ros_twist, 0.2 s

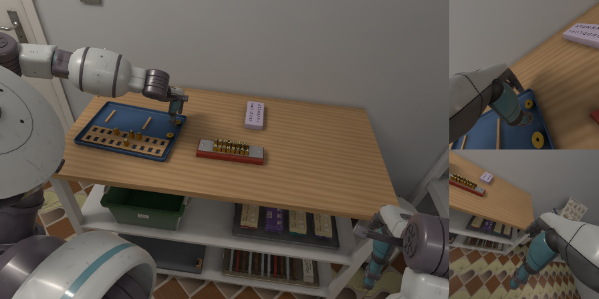R 469 -596 237, 0 0 -100, 100 0 0, 119, tips 21 -13 152, 30 130 154, 6 130 155. L 855 144 50, 4 0 -100, -97 -26 -4, 38, tips 21 -18 153, 21 -98 155, 9 -54 93. Base. Camera 20 -418 831, 67 27 -69, 43 -90 6

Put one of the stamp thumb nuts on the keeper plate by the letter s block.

right_twist: {linear: {x: 0.000, y: 0.000, z: 0.000}, angular: {x: 0.00, y: 0.00, z: 0.00}}
right_gripper: {position: 0.119}
right_thumb: {thumb_x: 0.000, thumb_y: 0.000, thumb_z: 0.000}
right_index: {index_x: 0.000, index_y: 0.000, index_z: 0.000}
right_middle: {middle_x: 0.000, middle_y: 0.000, middle_z: 0.000}
left_twist: {linear: {x: -0.001, y: 0.000, z: -0.019}, angular: {x: 0.00, y: 0.00, z: 0.00}}
left_gripper: {position: 0.024}
left_thumb: {thumb_x: 0.000, thumb_y: -0.035, thumb_z: 0.000}
left_index: {index_x: 0.005, index_y: 0.032, index_z: 0.000}
left_middle: {middle_x: 0.000, middle_y: 0.000, middle_z: 0.000}
cmd_vel: {linear: {x: 0.000, y: 0.000}, angular: {z: 0.00}}
